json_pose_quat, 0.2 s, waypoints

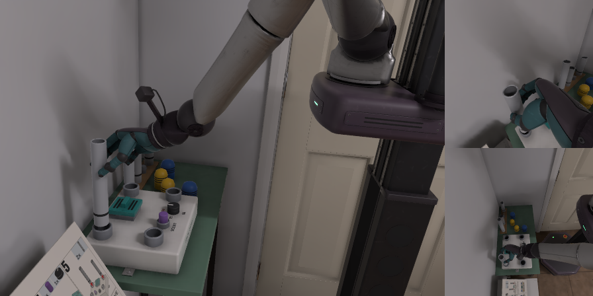R 599 194 234, 59 44 -68, 61 -79 1, 25, tips 15 26 124, 23 65 125, 5 66 125, -10 42 56, -22 42 51. Base. Camera 295 868 584, 7 -92 -38, -99 -10 8
{"arm": {"position": [0.599, 0.194, 0.234], "rotation": [0.126, -0.867, -0.296, -0.381], "gripper": 0.025, "thumb": [0.015, 0.026, 0.124], "index": [0.023, 0.065, 0.125], "middle": [0.005, 0.066, 0.125], "ring": [-0.010, 0.042, 0.056], "little": [-0.022, 0.042, 0.051]}, "base": [0.000, 0.000, 0.000]}

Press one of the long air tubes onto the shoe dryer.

{"arm": {"position": [0.600, 0.195, 0.221], "rotation": [0.125, -0.868, -0.296, -0.378], "gripper": 0.010, "thumb": [0.017, 0.050, 0.116], "index": [0.022, 0.053, 0.121], "middle": [0.005, 0.055, 0.121], "ring": [-0.010, 0.042, 0.057], "little": [-0.021, 0.042, 0.051]}}
